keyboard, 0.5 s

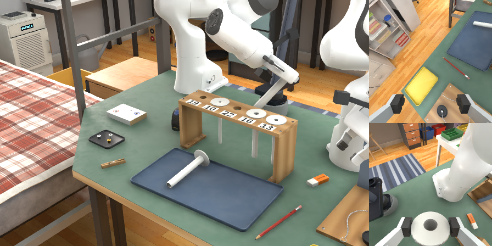R 273 524 1261, 75 62 22, 29 0 -96, 54. L 318 521 835, -68 71 -16, 1 23 97, 80. Camera 1467, -2 47 88, 100 3 0

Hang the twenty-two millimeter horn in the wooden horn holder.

R> a54 r42 s17 k3 j9 x9
